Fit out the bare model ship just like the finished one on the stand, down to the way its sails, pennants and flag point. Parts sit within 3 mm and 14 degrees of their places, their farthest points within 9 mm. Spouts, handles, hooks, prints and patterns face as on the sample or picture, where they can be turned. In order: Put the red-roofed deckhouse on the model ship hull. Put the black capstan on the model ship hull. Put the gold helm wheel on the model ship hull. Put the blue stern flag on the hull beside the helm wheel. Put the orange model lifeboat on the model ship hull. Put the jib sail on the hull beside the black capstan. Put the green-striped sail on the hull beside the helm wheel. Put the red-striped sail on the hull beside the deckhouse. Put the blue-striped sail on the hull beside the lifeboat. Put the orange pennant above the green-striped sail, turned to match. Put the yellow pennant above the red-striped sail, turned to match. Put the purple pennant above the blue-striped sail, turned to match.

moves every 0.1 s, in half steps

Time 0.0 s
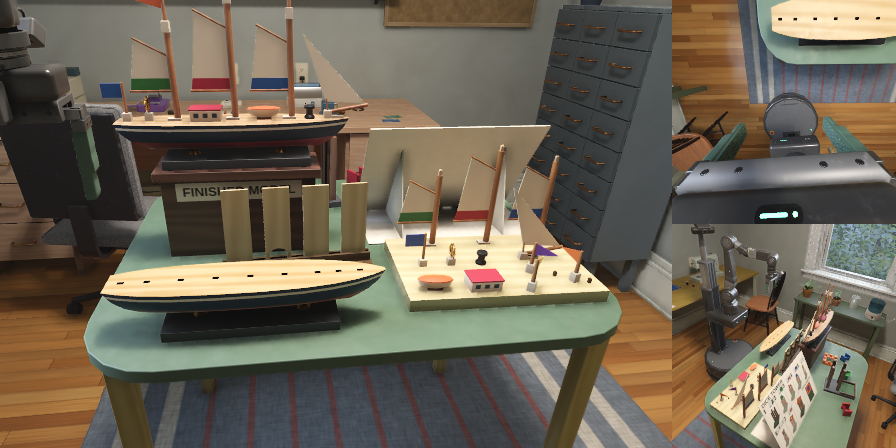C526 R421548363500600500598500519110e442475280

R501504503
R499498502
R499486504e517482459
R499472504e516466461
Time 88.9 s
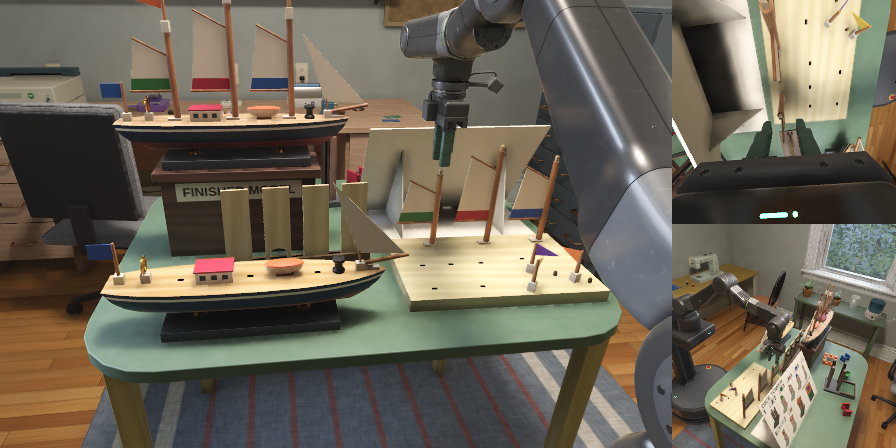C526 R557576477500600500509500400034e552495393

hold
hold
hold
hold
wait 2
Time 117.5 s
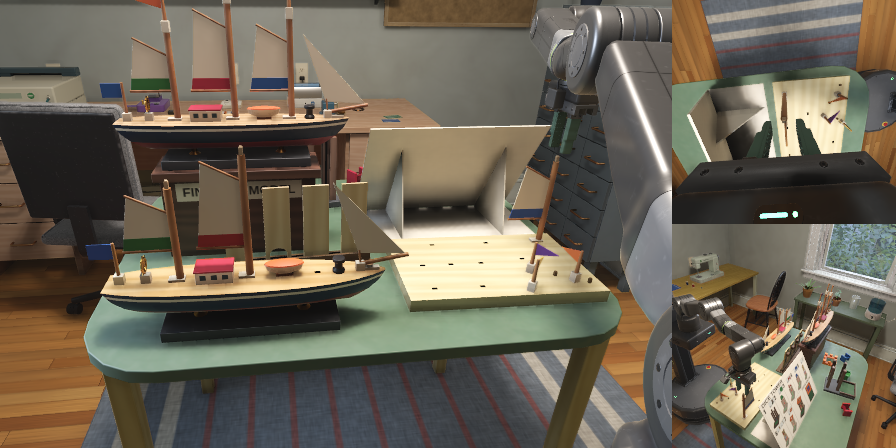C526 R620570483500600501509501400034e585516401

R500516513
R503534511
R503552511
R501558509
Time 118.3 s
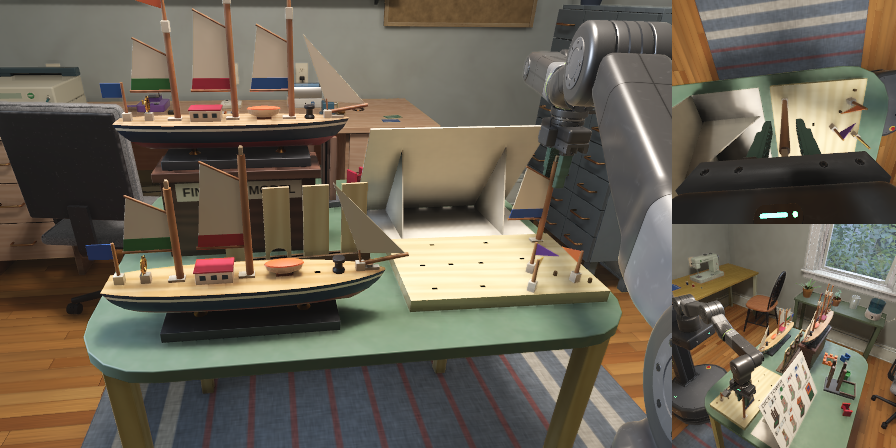C526 R621590483500600501509501400034e585519402

R500534508
R500522508
hold
hold
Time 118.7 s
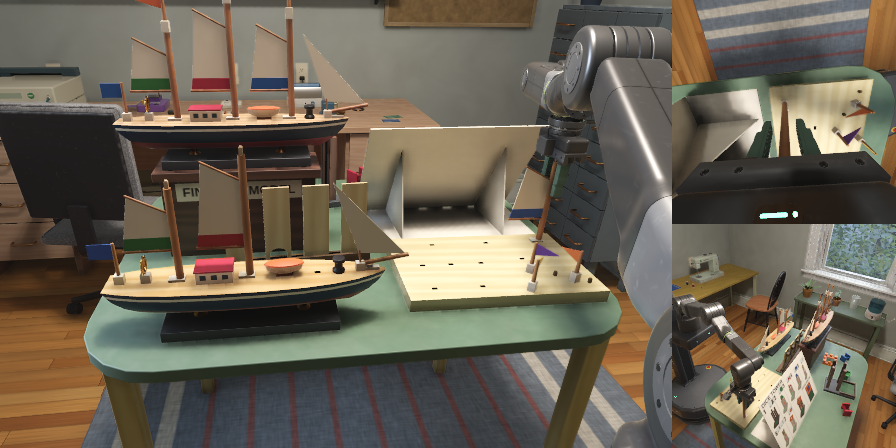C526 R620594483500600501509501400034e586521403

R500502508498500499466
hold
hold
hold
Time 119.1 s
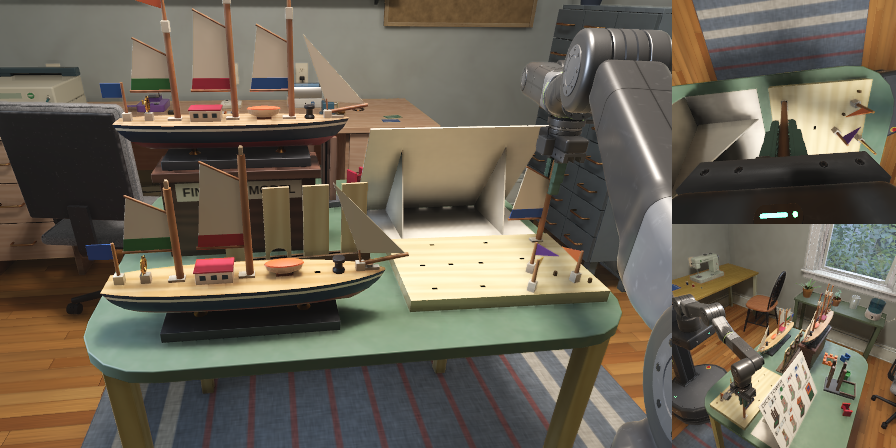C526 R620594483500600500508500400012e585522403

hold
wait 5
R498502506
hold
hold
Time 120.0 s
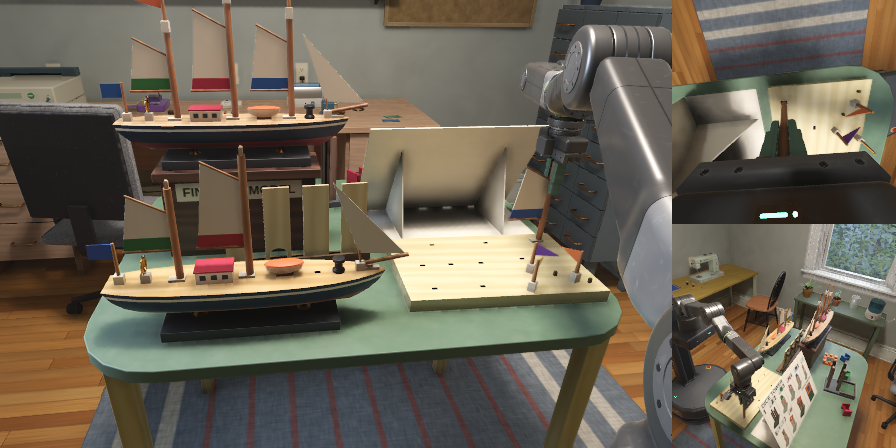C526 R620594483500600500508500400011e585521403

hold
R500494508
R500482508
R500472508
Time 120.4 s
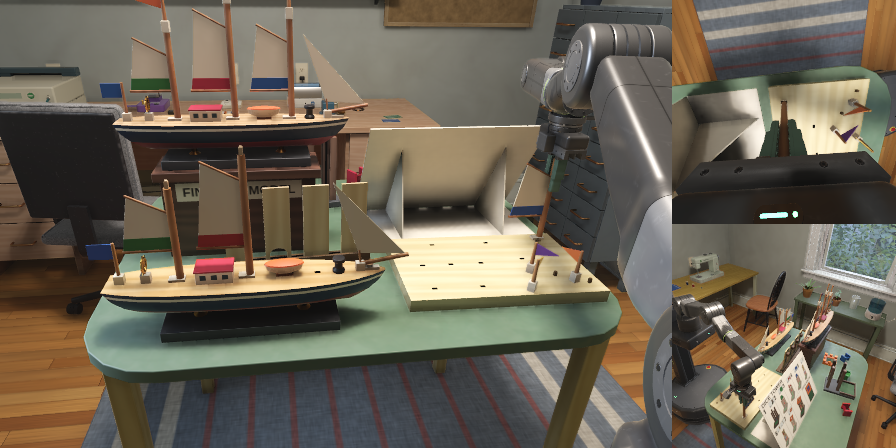C526 R620591483500600500508500400011e585520403

R500468508
R496464507
R491460503
R467462492
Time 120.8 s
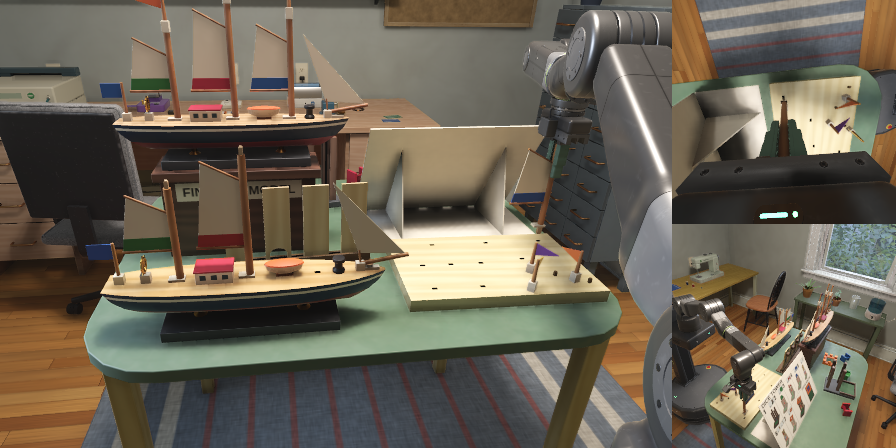C526 R619583482500600500508500400011e585517402

R439468481
R415474472
R400478465
R394480463
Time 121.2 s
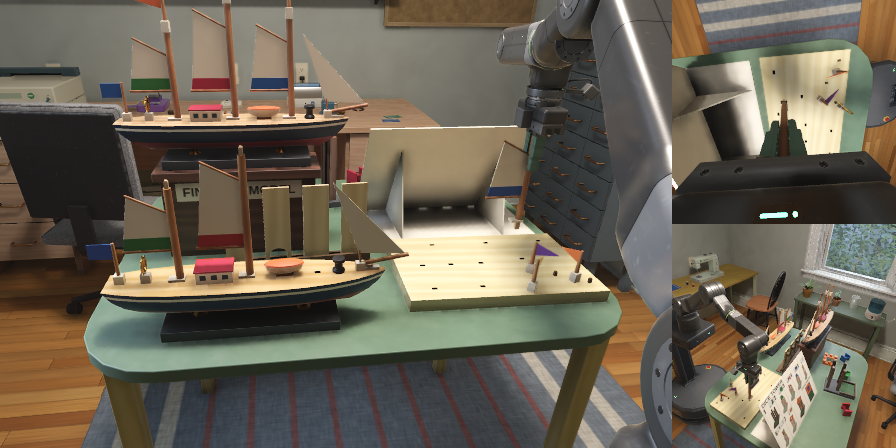C526 R600577475500600500509500400011e575499395

R394480463
R394482465
R394480465
R394480465
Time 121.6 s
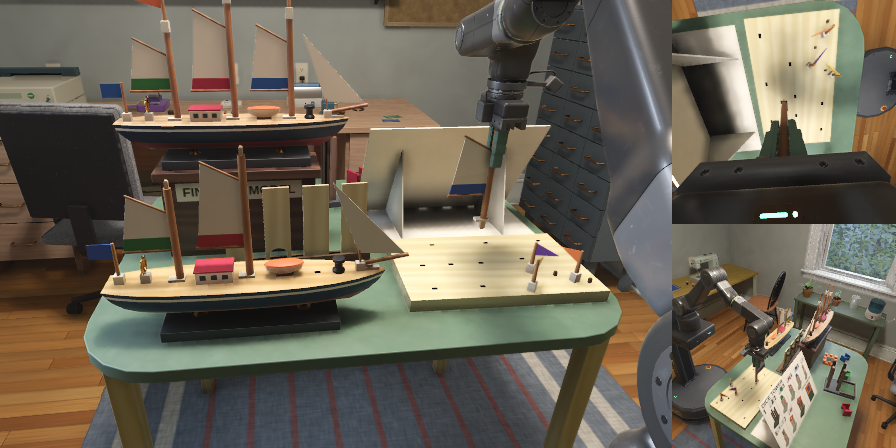C526 R578572466500600500508500400011e564485386

R394480465
R393482467500498500500
R393482467
R394480465497498501500
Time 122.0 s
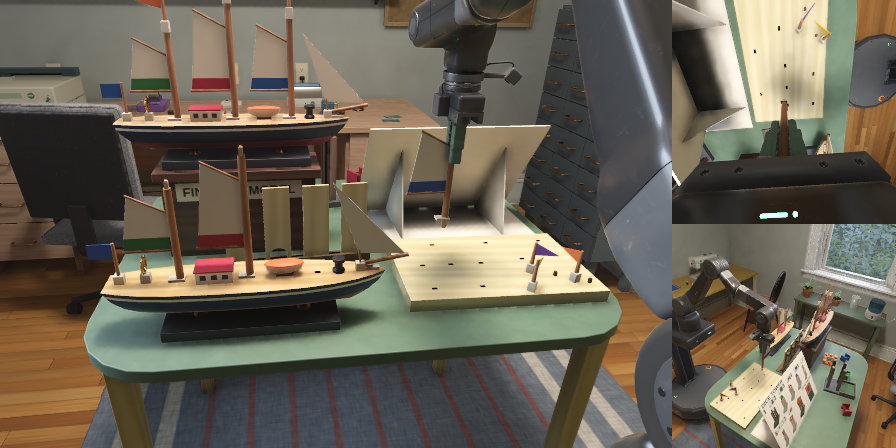C526 R555568457501600500509500400011e553477378

R394480465
R394482465
R394484463
R395486461500498500500
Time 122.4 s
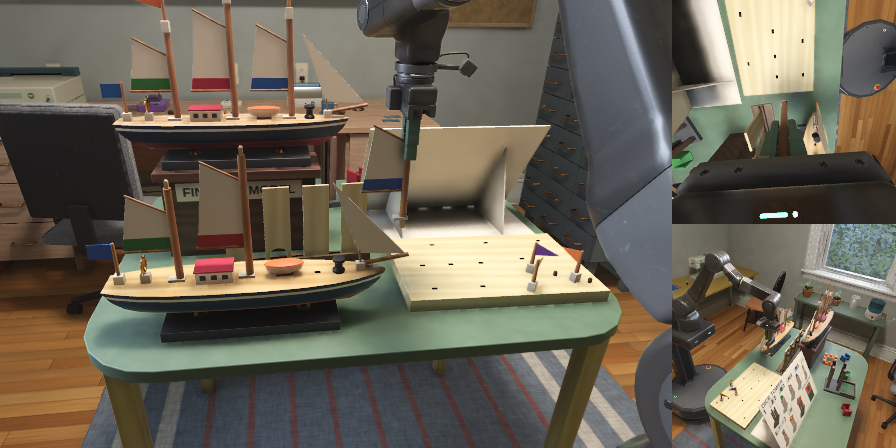C526 R532564449500600500510500401011e543472370

R395486461
R396488457
R398490456
R400496450
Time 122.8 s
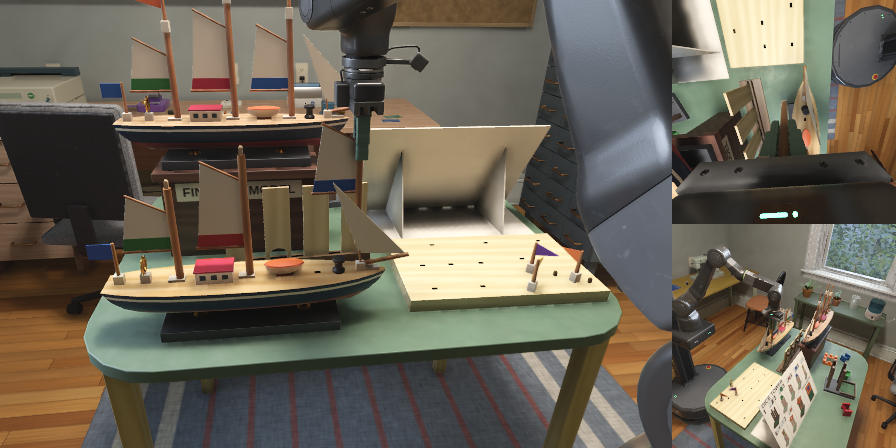C526 R510561438501600500511500401011e534469363

R406506444
R423522438
R443534441
R467540456
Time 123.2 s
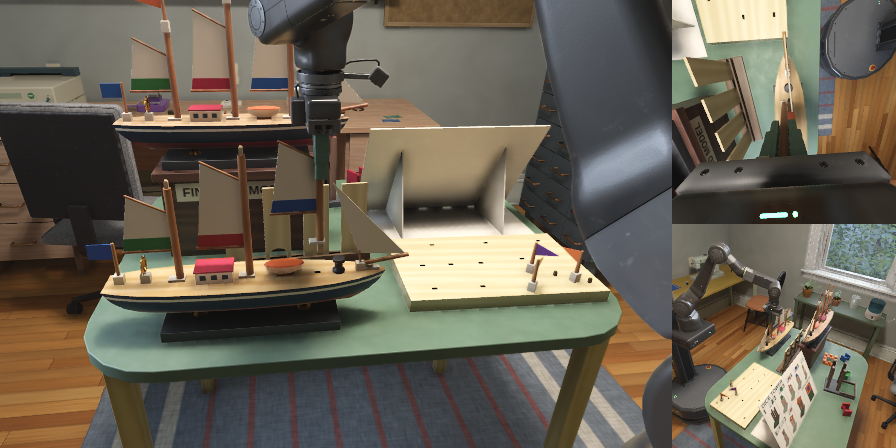C526 R495566425501600500511500401011e527467356

R489538476
R498526493
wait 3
R501502503
hold
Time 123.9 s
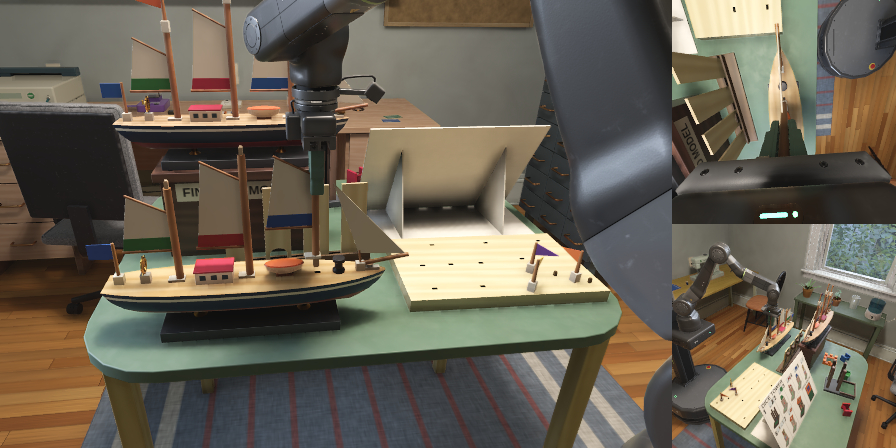C526 R494570423500600500511500401011e526467355

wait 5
R501502504
hold
hold
hold
R503510503
R505516504
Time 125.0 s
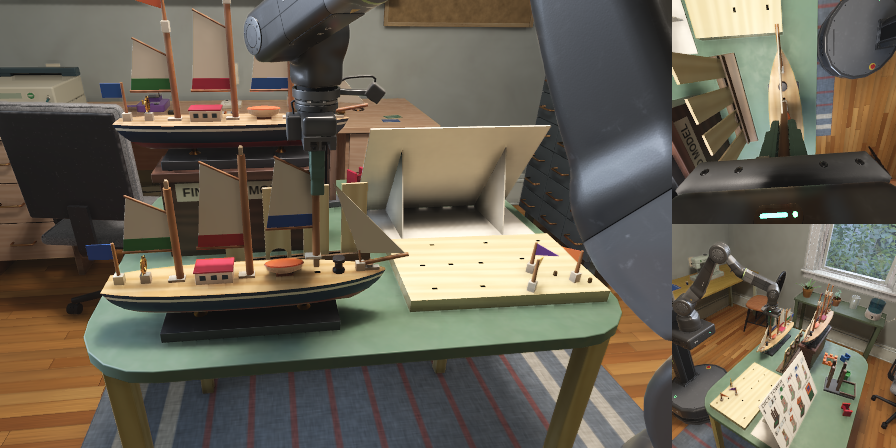C526 R495570423500600500511500401011e526467355

R505516504
R503512505
R501512504
R499514502
